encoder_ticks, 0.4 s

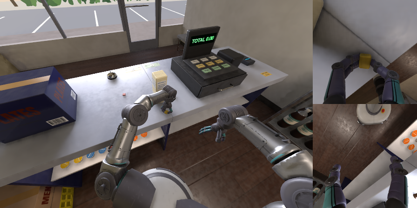R joints 152 20 37 94 -32 -76 -53, 330 -130 99, 0 0 -100, 0 100 0, 83, tips 0 -50 96, 8 49 97, -8 49 97. L joints 121 8 38 55 143 77 -74, 440 121 11, -1 0 -100, -17 -98 0, 15, tips 0 13 95, 8 -13 96, -8 -13 96. Torso joints 188. Camera 51 30 563, 59 25 -77, 39 -92 0
3782,2272,2463,3112,1681,1187,1441,83,0,-50,96,8,49,97,-8,49,97,3420,2138,2480,2674,3675,2925,1201,15,0,13,95,8,-13,96,-8,-13,96,188

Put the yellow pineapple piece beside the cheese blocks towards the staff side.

3781,2273,2463,3112,1681,1187,1441,83,0,-50,96,8,49,97,-8,49,97,3419,2140,2482,2674,3676,2923,1200,15,0,14,95,8,-14,96,-8,-14,96,188
